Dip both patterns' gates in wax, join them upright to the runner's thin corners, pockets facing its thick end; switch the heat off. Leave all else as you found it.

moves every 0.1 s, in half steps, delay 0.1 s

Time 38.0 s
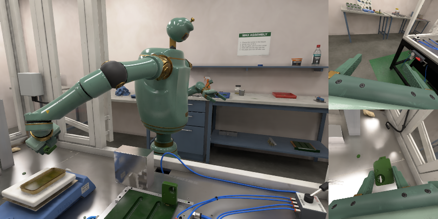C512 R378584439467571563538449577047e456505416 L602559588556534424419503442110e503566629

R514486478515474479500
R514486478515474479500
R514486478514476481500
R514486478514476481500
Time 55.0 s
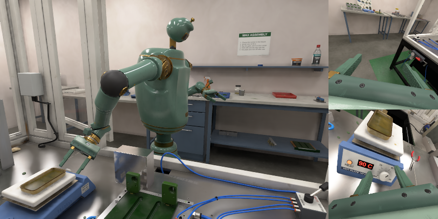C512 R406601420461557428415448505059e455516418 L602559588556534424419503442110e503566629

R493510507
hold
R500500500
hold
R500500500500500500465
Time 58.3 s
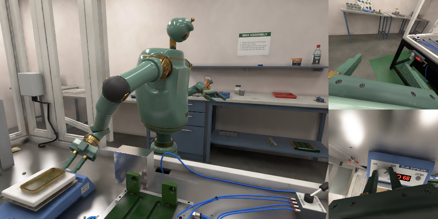C512 R405602421460557428591536478055e457519418 L602559588556534424419503442110e503566629

hold
R502498501
R505484503
R509468505498502499500
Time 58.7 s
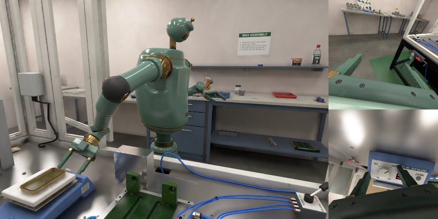C512 R405601421460557428591536478070e457518418 L602559588556534424419503442110e503566629

R509444496498506496500
R510424483496512491500
R507414466496516488500
R500412458494520487500
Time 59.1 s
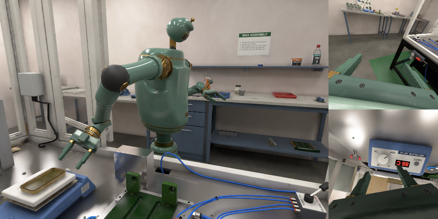C512 R407588419458558430591532472070e458500415 L602559588556534424419503442110e503566629

R497416463492524483500e515378509
R495424474492526479500e515390518
R494440491493524477500
R495456504494520480500
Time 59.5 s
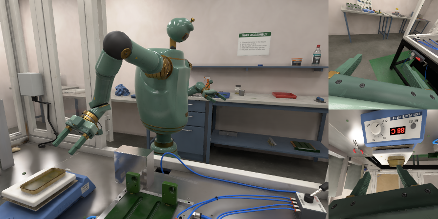C512 R406571412454560435587517454070e462476418 L602559588556534424419503442110e503566629

R498474511495514485500
R499484513496508491500
R501494510499504494500
R501498503
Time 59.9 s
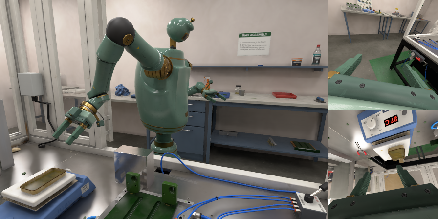C512 R406565415454563437584507446070e462472420 L602559588556534424419503442110e503566629

hold
hold
hold
hold
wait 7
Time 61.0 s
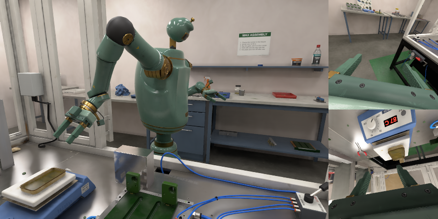C512 R406565415454563437584507445070e463472420 L602559588556534424419503442110e503566629

hold
hold
hold
hold
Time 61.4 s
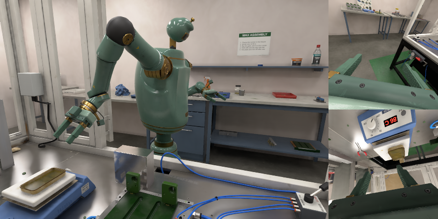C512 R406565415454563437584507445070e463472420 L602559588556534424419503442110e503566629

done
